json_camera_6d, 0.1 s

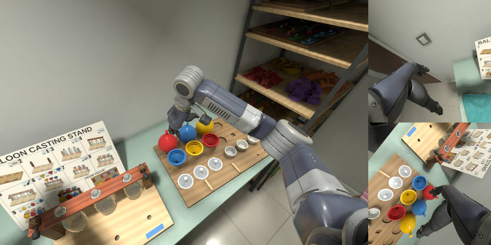R 16 8 638, 40 17 90, -77 60 22, 96, tips 15 -13 123, 24 106 124, 7 106 126, -10 41 66, -21 39 59. L -693 247 180, 0 71 70, 87 34 -35, 96, tips 15 12 123, 21 -106 124, 4 -106 125, -13 -107 122, -28 -104 102. Base. Camera 1547, 0 -71 -70
{"right": {"position": [0.016, 0.008, 0.638], "rotation": [0.506, 0.777, -0.375, -0.765, 0.605, 0.221], "gripper": 0.096, "thumb": [0.015, -0.013, 0.123], "index": [0.024, 0.106, 0.124], "middle": [0.007, 0.106, 0.126], "ring": [-0.010, 0.041, 0.066], "little": [-0.021, 0.039, 0.059]}, "left": {"position": [-0.693, 0.247, 0.180], "rotation": [0.490, -0.614, 0.619, 0.872, 0.342, -0.351], "gripper": 0.096, "thumb": [0.015, 0.012, 0.123], "index": [0.021, -0.106, 0.124], "middle": [0.004, -0.106, 0.125], "ring": [-0.013, -0.107, 0.122], "little": [-0.028, -0.104, 0.102]}, "base": [0.000, 0.000, 0.000]}

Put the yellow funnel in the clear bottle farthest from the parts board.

{"right": {"position": [0.026, 0.009, 0.656], "rotation": [0.380, 0.824, -0.421, -0.848, 0.492, 0.198], "gripper": 0.096, "thumb": [0.015, -0.013, 0.123], "index": [0.024, 0.106, 0.124], "middle": [0.006, 0.106, 0.126], "ring": [-0.010, 0.041, 0.066], "little": [-0.021, 0.039, 0.059]}, "left": {"position": [-0.693, 0.247, 0.180], "rotation": [0.490, -0.613, 0.619, 0.872, 0.342, -0.351], "gripper": 0.096, "thumb": [0.015, 0.012, 0.123], "index": [0.021, -0.106, 0.124], "middle": [0.004, -0.106, 0.125], "ring": [-0.013, -0.107, 0.122], "little": [-0.028, -0.104, 0.102]}, "base": [0.000, 0.000, 0.000]}
